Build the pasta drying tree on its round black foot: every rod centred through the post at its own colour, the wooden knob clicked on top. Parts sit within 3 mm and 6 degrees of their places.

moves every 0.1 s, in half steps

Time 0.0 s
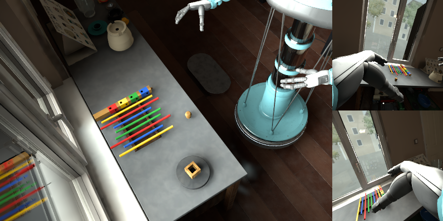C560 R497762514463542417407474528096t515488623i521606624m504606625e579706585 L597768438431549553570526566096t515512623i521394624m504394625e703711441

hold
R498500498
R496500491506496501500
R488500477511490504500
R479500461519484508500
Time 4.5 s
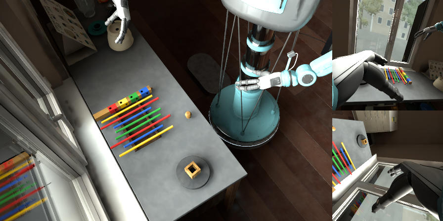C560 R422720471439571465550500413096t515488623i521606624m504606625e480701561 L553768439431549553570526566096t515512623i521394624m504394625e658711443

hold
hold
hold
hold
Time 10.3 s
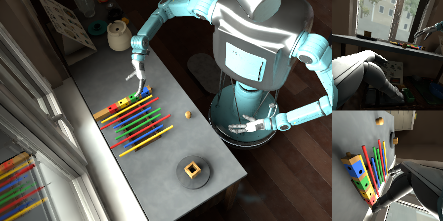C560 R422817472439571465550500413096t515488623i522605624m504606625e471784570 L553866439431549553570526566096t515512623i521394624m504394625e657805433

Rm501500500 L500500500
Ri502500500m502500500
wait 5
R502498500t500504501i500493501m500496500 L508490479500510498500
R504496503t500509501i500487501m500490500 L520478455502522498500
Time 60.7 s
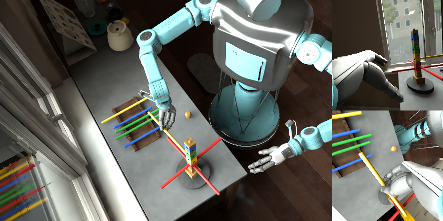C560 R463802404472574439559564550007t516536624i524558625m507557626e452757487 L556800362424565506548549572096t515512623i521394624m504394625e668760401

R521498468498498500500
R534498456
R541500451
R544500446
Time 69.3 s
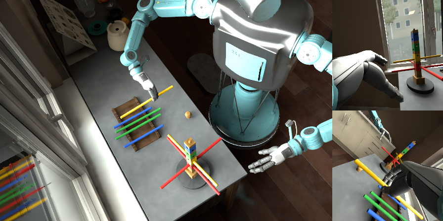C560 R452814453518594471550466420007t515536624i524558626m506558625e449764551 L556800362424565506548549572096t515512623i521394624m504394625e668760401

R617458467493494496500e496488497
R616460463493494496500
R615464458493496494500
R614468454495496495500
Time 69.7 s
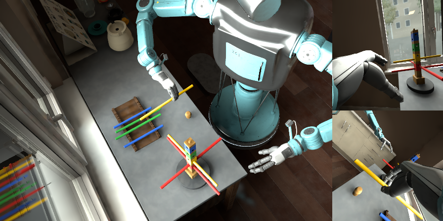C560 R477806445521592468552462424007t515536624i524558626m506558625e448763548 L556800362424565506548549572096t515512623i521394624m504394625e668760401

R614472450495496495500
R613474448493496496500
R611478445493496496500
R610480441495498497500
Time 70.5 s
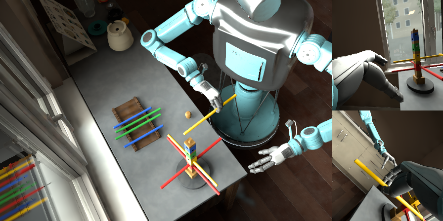C560 R525797420527588462554453430007t515536624i524558626m506558625e453784508 L556800362424565506548549572096t515512623i521394624m504394625e668760401

R586490430495496497500e553528401
R559496424495498497500e544510417
R516506434e523496450
R480510449498500500500e502488480
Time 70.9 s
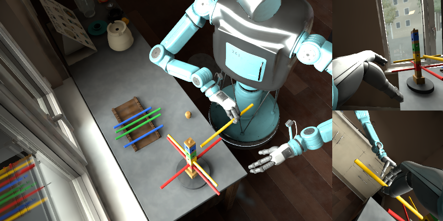C560 R538796406530587460554450432007t515536624i524558626m506558625e462787491 L557800361424565506548549573096t515512623i521394624m504394625e668760401

R466508466
R472502478
hold
R495500497
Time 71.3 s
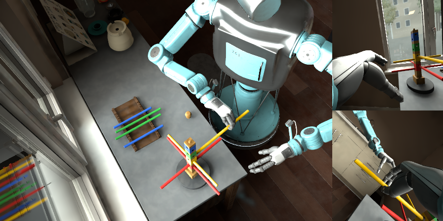C560 R533797400530587460554450432007t515536624i524558626m506558625e461784490 L556800362424565506548549572096t515512623i521394624m504394625e668760401

hold
hold
hold
R498498500
R496498497
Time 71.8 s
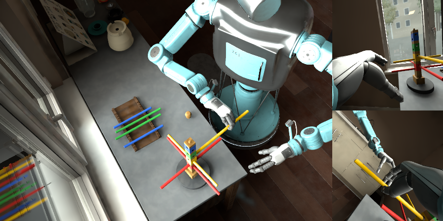C560 R533797400530587460554450432007t515536624i524558626m506558625e461784490 L556800362424565506548549572096t515512623i521394624m504394625e668760401

R493498494
R491500492
R488500489
R486500489
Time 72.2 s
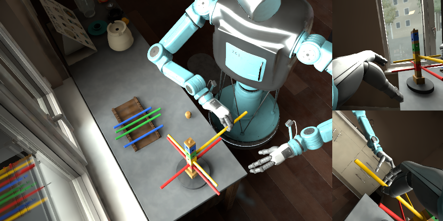C560 R531796399530587460554450432007t515536624i524558626m506558625e460783490 L556800362424565506548549572096t515512623i521394624m504394625e668760401

hold
hold
R500500500
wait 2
R486500489
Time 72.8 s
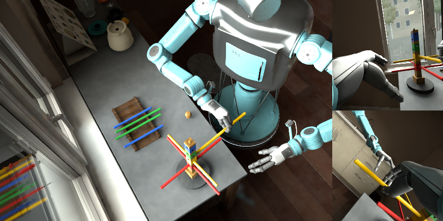C560 R529797398530587460554450432007t515536624i524558626m506558625e460782489 L556800362424565506548549572096t515512623i521394624m504394625e668760401

R470500475
R455500462t501510497
R447500458
R444500456
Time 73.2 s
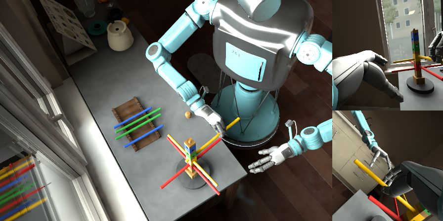C560 R521796391530587460554450432007t515536624i524558626m506558625e459779488 L556800362424565506548549572096t515512623i521394624m504394625e668760401

R442500453
R440500453498500502500
R440500453
R442500453
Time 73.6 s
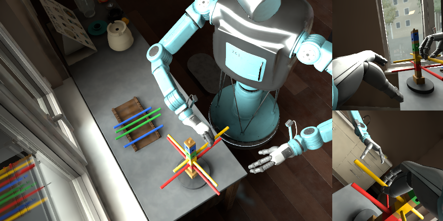C560 R508797381530586459554450433007t515536624i524558626m506558625e461777483 L556800362424565506548549572096t515512623i521394624m504394625e668760401

R446500456
R458502467
R473500480
R488500491
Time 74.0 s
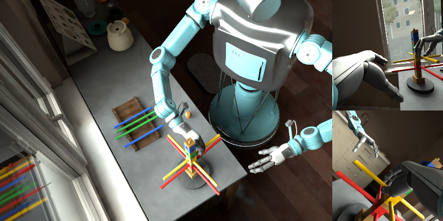C560 R499797373530586459554450433007t515536624i524558626m506558625e465776478 L556800362424565506548549572096t515512623i521394624m504394625e668760401

hold
hold
R500500500
hold
hold
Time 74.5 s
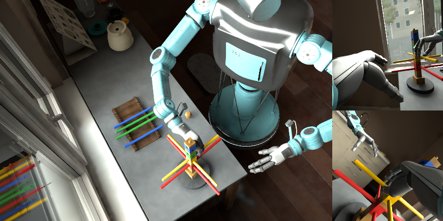C560 R499797373529586459554450433007t515536624i524558626m506558625e465776478 L556800362424565506548549572096t515512623i521394624m504394625e668760401

hold
Rt500506499i500497499m500497499
Rt500501500i500499500m500499500
Rt500499500i500501500m500501500
Rt500499500i500502500m500502500
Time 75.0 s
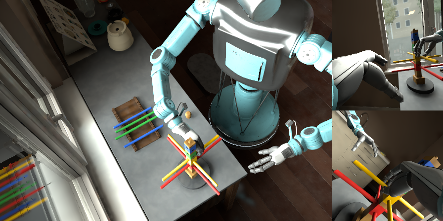C560 R499796373529586459554450433010t515534625i524559626m506559625e465776478 L556800362424565506548549572096t515512623i521394624m504394625e668760401

Rt500498500i500503500m500503500
Rt500498500i500503500m500503500
Ri500503500
Rt500498500m500502500
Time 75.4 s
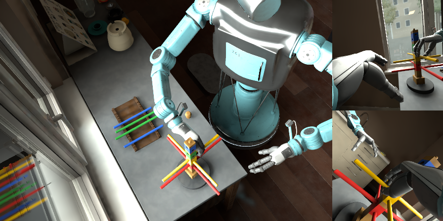C560 R499797373529586459554450433015t514532625i524562626m506562625e465776478 L556800362424565506548549572096t515512623i521394624m504394625e668760401

hold
Rt501499500
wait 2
R494478511t500501500i500498500m500498500
R483458523502500500500
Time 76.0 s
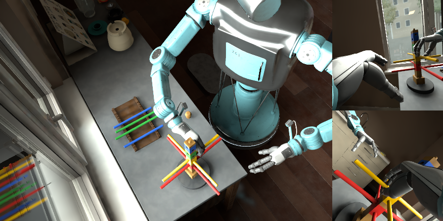C560 R499795374529586459554450433017t515531625i524563626m506563625e464775478 L556800361424565506548549572096t515512623i521394624m504394625e668760401

R462454543503502505500e458470536
R445464560506504509500e448468553
R428490573511506515500e449474567
R420514579513508517500e454482572
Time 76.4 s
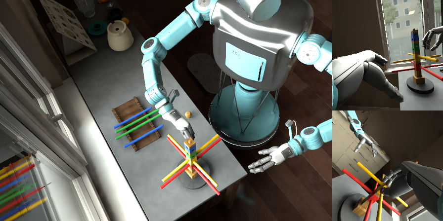C560 R487788386522590462555457429015t515532625i524561626m506561625e454769489 L556800362424565506548549572096t515512623i521394624m504394625e668760401

R418528581512508519500
R418534581514508519500
R419540577514508519500
R421548576514508519500
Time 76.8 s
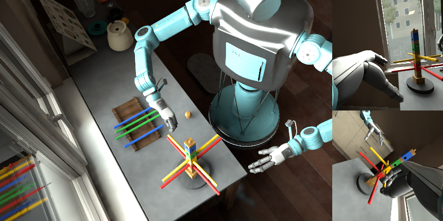C560 R469796403507595470556472422015t515532625i524561626m506561625e447767505 L556800362424565506548549572096t515512623i521394624m504394625e668760401

R423554574513508517500
R426560572513508517500e489494563
R428566571513508517500e492494558
R429570569513508517500
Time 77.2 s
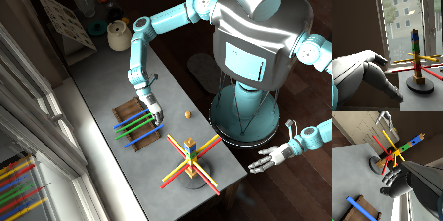C560 R452808419493598479553486417015t515532625i524561626m506561625e444767519 L556800362424565506548549572096t515512623i521394624m504394625e668760401

R432574563511508517500
R439576559509506516500
R454576546508504512500
R467570530507504507500
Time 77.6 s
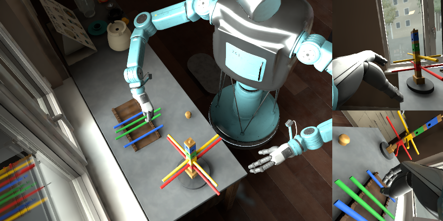C560 R439824432481597486550498414015t515532625i524561626m506561625e445769527 L556800362424565506548549572096t515512623i521394624m504394625e668760401

R483554513
R495536503
R500518500
hold
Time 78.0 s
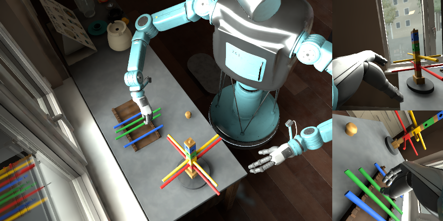C560 R436833434480597488550500413015t515532625i524561626m506561625e446772527 L556800362424565506548549572096t515512623i521394624m504394625e668760401

R500500500
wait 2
R495520497
R491538496
R491542496
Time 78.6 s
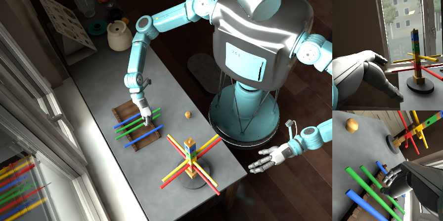C560 R435837433480597488550500413015t515532625i524561626m506561625e447774526 L556800362424565506548549572096t515512623i521394624m504394625e668760401

R493530494
R496516497
hold
R500500500
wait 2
Rt500505500i500494500m500495500
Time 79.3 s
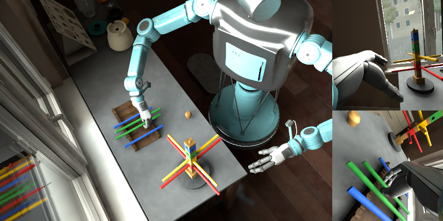C560 R434841433480597488550500413015t515532625i524561626m506561625e447776524 L556800362424565506548549572096t515512623i521394624m504394625e668760401

hold
Rt500505500i500493500m500495500
Rt500503499i499497499m500499499
Rt501509497i499496498m500497498
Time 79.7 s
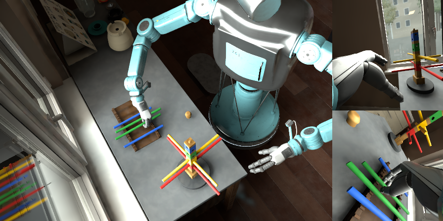C560 R434841432480597488550500413009t515533625i524556627m506558626e447776524 L556800362424565506548549572096t515512623i521394624m504394625e668760401

Rt501514495i498494497m500495497
Rt501515495i499493497
Rt501513495
Rm499494497
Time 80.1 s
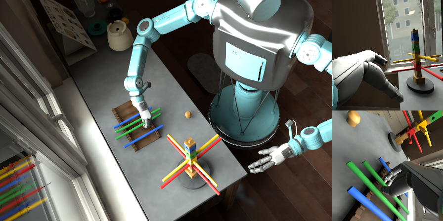C560 R434841433480597488550500413007t515535624i524557626m507558625e447776524 L556800362424565506548549572096t515512623i521394624m504394625e668760401

Rt501513496
hold
R500486500
R500460500e491476506
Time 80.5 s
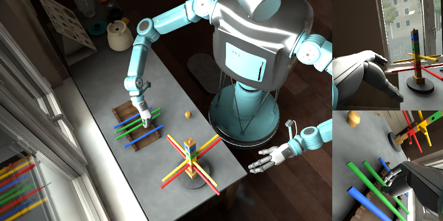C560 R434840433480597488550500413007t515535624i525556625m506557625e447776524 L556800362424565506548549572096t515512623i521394624m504394625e668760401

R503434495501492504500
R511420488502478511500
R516422481500462518500
R520434473501450523500
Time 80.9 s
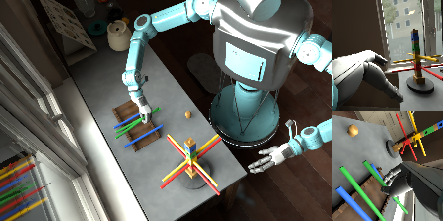C560 R436825430474595485562504422007t515535624i525556625m506557625e445769524 L556800362424565506548549572096t515512623i521394624m504394625e668760401

R523444470503444525500
R523448470503442527500
R523448470502440529500
R523448470502440529500
